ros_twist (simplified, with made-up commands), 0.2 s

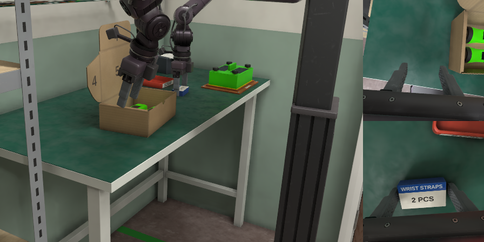R 411 -358 14, 0 0 -100, 4 -100 0, 86. L 335 226 145, 34 -8 -94, -1 -100 8, 56. Base. Camera -151 1157 458, 32 -89 -33, -93 -36 4

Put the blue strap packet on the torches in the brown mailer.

right_twist: {linear: {x: 0.000, y: 0.000, z: 0.000}, angular: {x: 0.00, y: 0.00, z: 0.00}}
right_gripper: {position: 0.071}
left_twist: {linear: {x: 0.000, y: 0.000, z: 0.000}, angular: {x: 0.00, y: 0.00, z: 0.00}}
left_gripper: {position: 0.056}
cmd_vel: {linear: {x: 0.000, y: 0.000}, angular: {z: 0.00}}
